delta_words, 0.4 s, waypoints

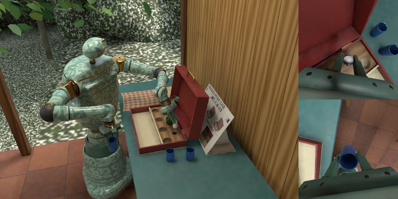R -271 978 1176, 1 100 0, -78 0 -63, 51. L 108 1019 1405, 42 86 -28, -57 1 -82, 29. Base. Camera 1155, -3 52 86, 100 6 0

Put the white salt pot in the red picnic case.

R up 1 away 1 close 10 L left 1 down 17 near 6 tipaway 0 close 10 B500500500
